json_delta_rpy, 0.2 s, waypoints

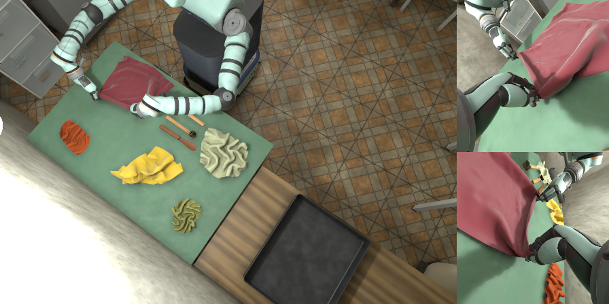R 731 -141 40, 26 -2 -97, 9 100 1, 0, tips 9 35 104, 18 37 104, 5 45 106. L 681 84 35, 7 4 -100, -27 96 2, 0, tips 15 -50 100, 19 -60 105, 4 -41 102. Base. Camera 847 667 1245, -20 -15 -97, -57 82 -1

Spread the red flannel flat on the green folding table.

{"right": {"position": {"x": 12.8, "y": -0.8, "z": -10.0}, "rotation": {"roll": -0.7, "pitch": -1.0, "yaw": -0.4}, "thumb": {"thumb_x": 8.8, "thumb_y": 35.3, "thumb_z": -20.7}, "index": {"index_x": -3.5, "index_y": -19.5, "index_z": -11.9}, "middle": {"middle_x": -0.5, "middle_y": -14.2, "middle_z": -7.6}}, "left": {"position": {"x": 10.0, "y": -0.3, "z": -6.0}, "rotation": {"roll": 0.7, "pitch": -0.4, "yaw": 0.6}, "thumb": {"thumb_x": 1.8, "thumb_y": -20.6, "thumb_z": -14.7}, "index": {"index_x": -2.3, "index_y": 18.5, "index_z": -6.0}, "middle": {"middle_x": 0.0, "middle_y": 4.1, "middle_z": -2.1}}, "base": {"forward": -0.3, "left": 0.1, "turn_left": 0.0}}
